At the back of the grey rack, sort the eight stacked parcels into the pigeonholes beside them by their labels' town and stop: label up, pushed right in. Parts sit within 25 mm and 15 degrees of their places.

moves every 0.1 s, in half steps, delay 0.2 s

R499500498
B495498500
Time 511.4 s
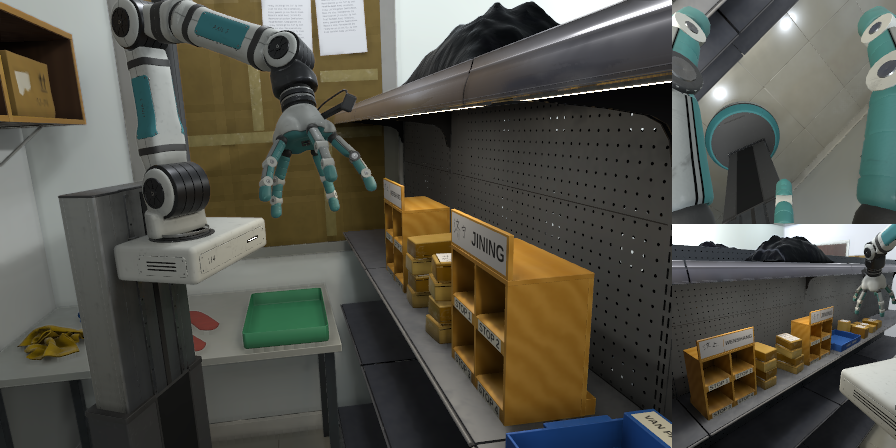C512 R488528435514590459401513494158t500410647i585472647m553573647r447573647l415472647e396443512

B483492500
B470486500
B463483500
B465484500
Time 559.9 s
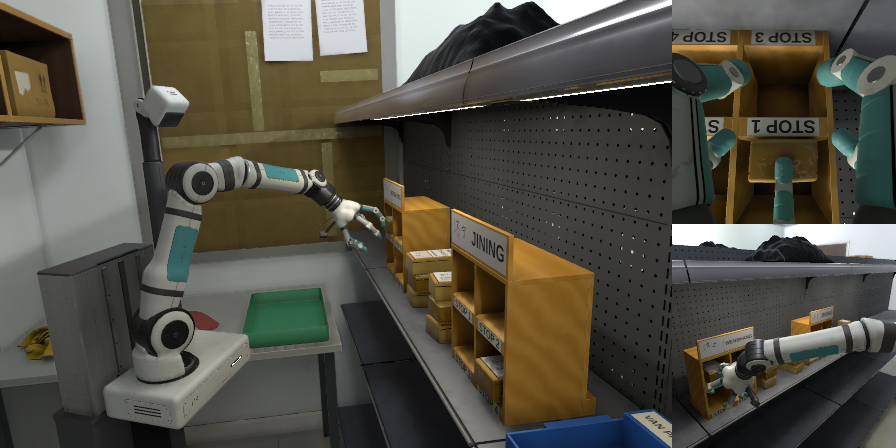C512 R520588606569572509550444566091t500447647i551483647m531543647r468543647l449484647e408530526

R478492489
R472490482500502500500i501500500l499500500
R474488462
R482486440502502499500
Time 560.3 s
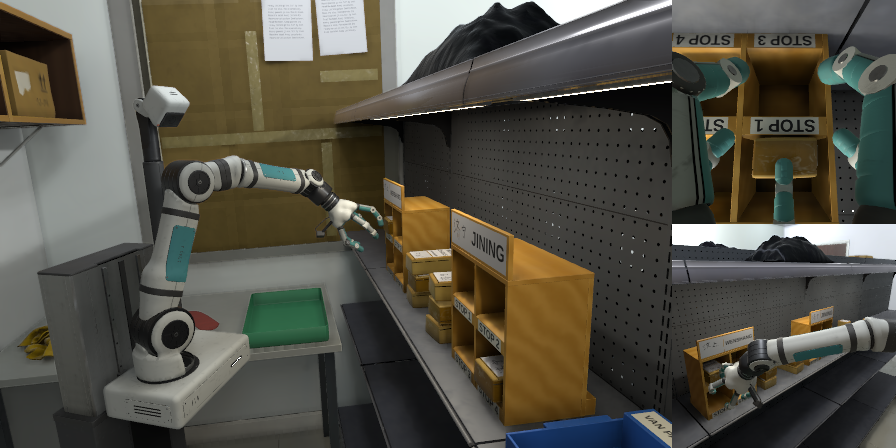C512 R516587605569572509550444566093t500445647i552483647m532544647r468544647l448483647e405529523

R493486415502504499500
R502490398500506500500
R513490386501506502500
R520490383501506502500
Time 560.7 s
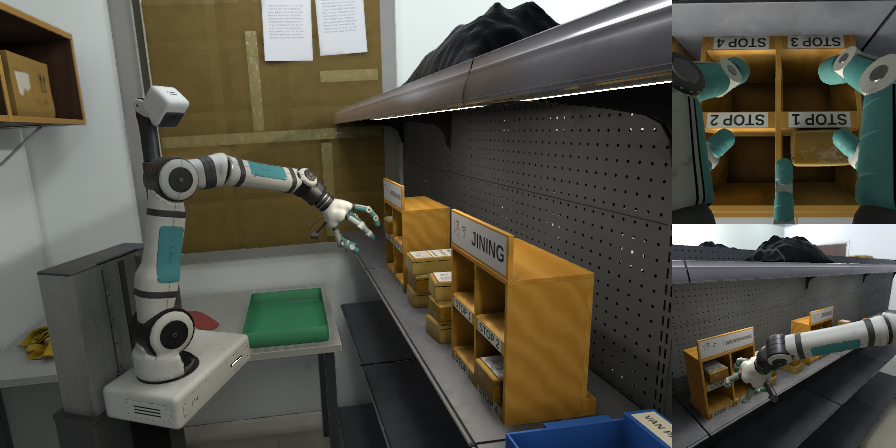C512 R514585588570571507551443564094t500445647i552483647m532544647r468544647l448483646e397526513

R527490382501506502500
R533492385500504503500
R542494393499504506500
R548496404501502507500
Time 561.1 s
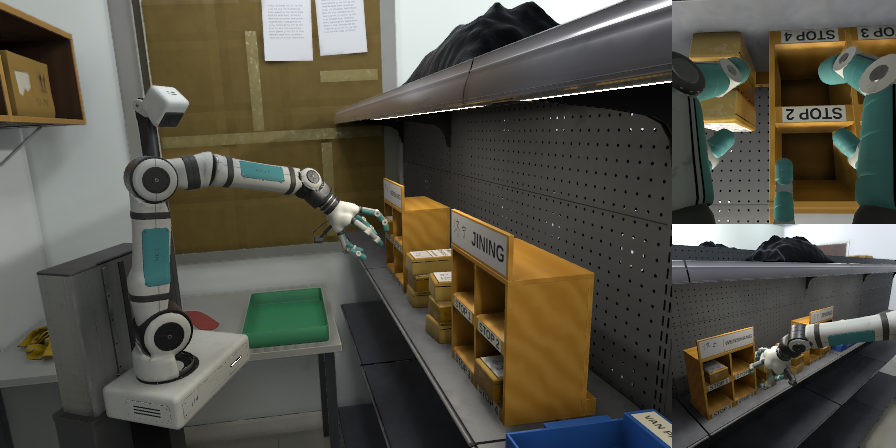C512 R520583563569572506554443561094t500445647i552483647m532544647r468544647l448483646e391525506

R550500425502500506500
R551502448504498502500
R544504472504498499500
R534502488504498499500
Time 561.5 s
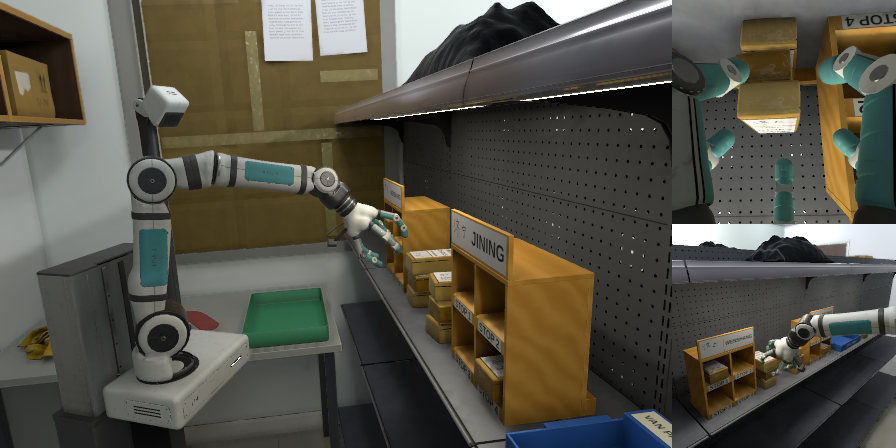C512 R531584547566575508557444560094t500445647i552483647m532544647r468544647l448483646e395525507

R519502495504500499500
R509498498
hold
hold
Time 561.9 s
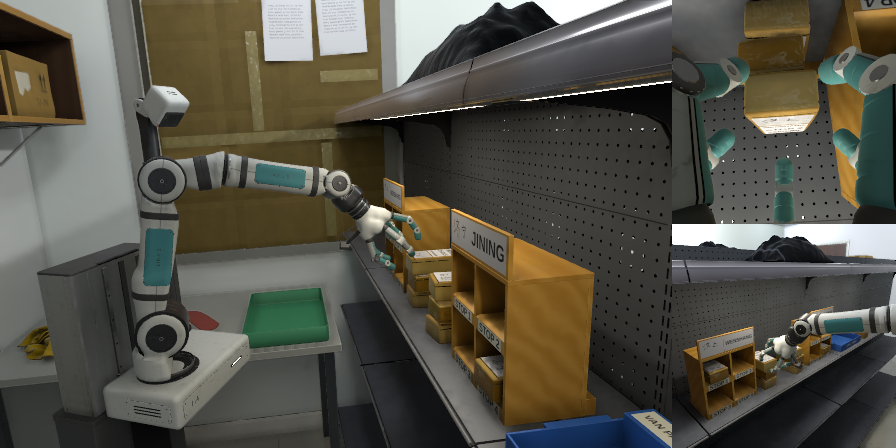C512 R537584545566574510556442559094t500445647i552483647m532544647r468544647l448483646e399525507

hold
hold
hold
R496498498
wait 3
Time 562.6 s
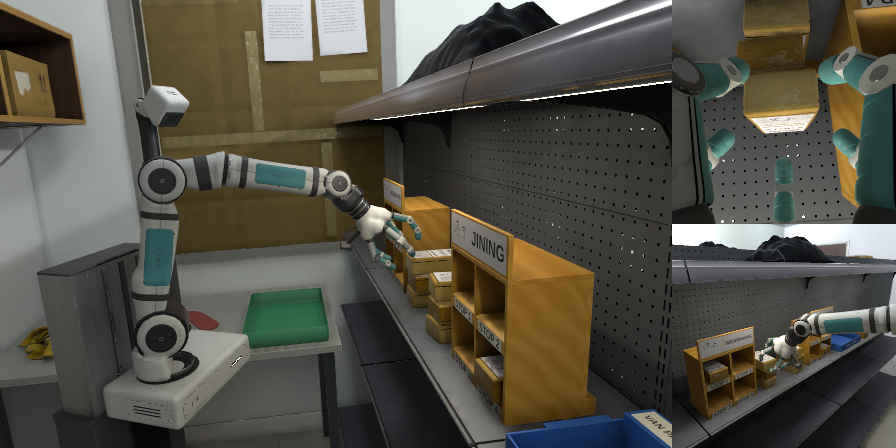C512 R536584545566574510556442559094t500445647i552483647m532544647r468544647l448483646e398525507

R500500497500498500500
R503504495500496500500
R509510492500494500500
R514516491500494500500
R516520494502496499500
